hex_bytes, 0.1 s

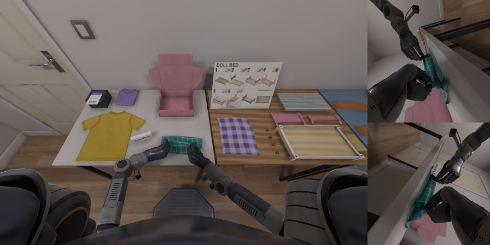R 66 661 279, 4 31 95, -100 -4 5, 0, tips 12 50 120, 18 56 125, 3 58 125, -13 51 122, -28 53 109. L -108 660 299, 21 40 89, -98 9 19, 0, tips 15 -50 119, 21 -61 126, 4 -55 124, -12 -52 122, -27 -54 109. Base. Head 0 56. Camera 1486, 0 83 56, 100 0 0

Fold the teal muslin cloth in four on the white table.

8157F67E0800800800FFF800800800800800800800800800800800800800800800800800800800800800FFF800800800800800800800800800800800800800800800800800800800800
